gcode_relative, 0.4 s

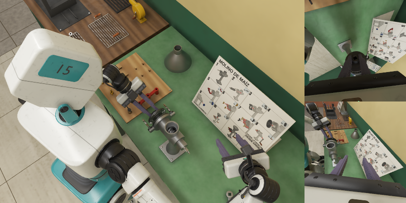R 341 -468 1157, 49 59 -64, 77 -64 0, 60. L 328 -131 1001, 11 -71 -70, 90 -23 37, 27. Base. Camera -42 -536 2096, 33 36 -88, 62 -78 -9

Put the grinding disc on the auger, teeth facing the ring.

T2 G91 G1 X0.4 Y0.2 Z-0.2 A0.0 B0.0 C0.0 S0.2
